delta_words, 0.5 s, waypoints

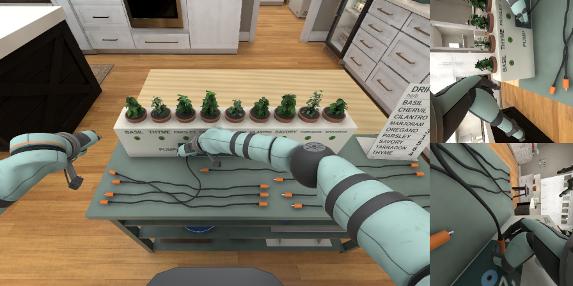R -108 588 455, -10 84 54, -98 0 -18, 1, tips 19 29 89, 16 48 91, 6 37 53. L -374 423 344, -58 77 28, -44 0 -90, 61, tips 13 11 103, 13 -89 104, 5 -36 63. Base. Head 0 45. Camera 1411, 0 76 65, 100 0 0

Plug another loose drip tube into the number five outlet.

R right 2 away 6 ccw 1 close 1t499516492i504484490m500501500 L right 1 down 1 away 2 tipaway 0t500500500i499500500m500500500 B500500500
